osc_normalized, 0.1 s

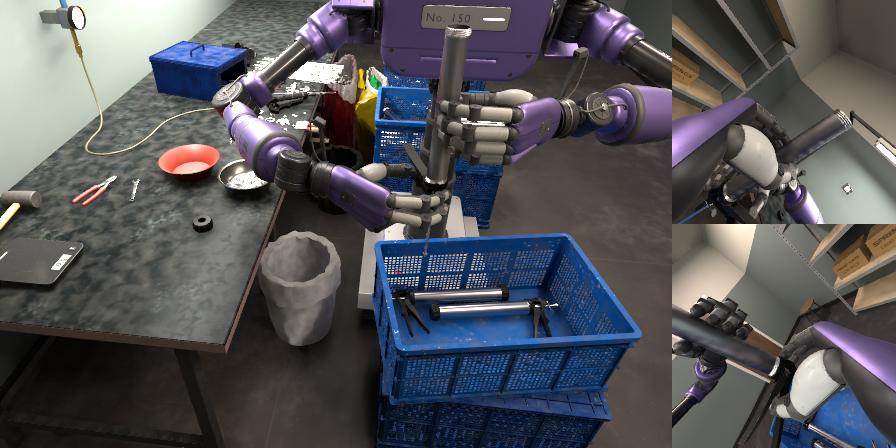R 714 -102 1002, -49 87 -8, 87 47 -16, 91, tips 21 29 217, 43 140 219, 10 152 219, -17 75 98, -39 73 89. L 721 -81 1213, -21 -98 2, -98 21 -6, 44, tips 26 -47 217, 37 -117 219, 7 -117 219, -21 -117 213, -48 -116 191. Camera 1700 -213 1635, -78 -9 -62, -12 99 0

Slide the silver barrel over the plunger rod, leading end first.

[0.003, -0.005, -0.001, -0.003, 0.000, 0.048, 0.09, 0.000, 0.000, 0.000, 0.000, 0.000, 0.000, 0.000, 0.000, 0.000, 0.000, 0.000, 0.000, 0.000, 0.000, 0.000, 0.003, -0.002, 0.003, -0.004, 0.003, -0.053, 0.65, 0.000, 0.000, 0.000, 0.000, 0.000, 0.000, 0.000, 0.000, 0.000, 0.000, 0.000, 0.000, 0.000, 0.000, 0.000]
